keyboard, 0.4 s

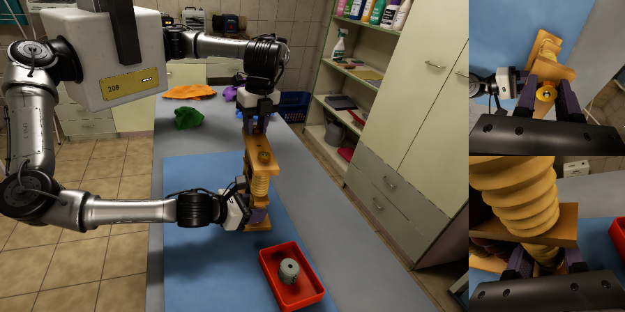R 83 492 459, 88 31 36, 38 0 -93, 41. L 70 322 585, 0 100 0, 94 0 35, 29. Camera 553, 3 58 81, 100 -5 0

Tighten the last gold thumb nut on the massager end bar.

R> x10 L> a1 e5 x29
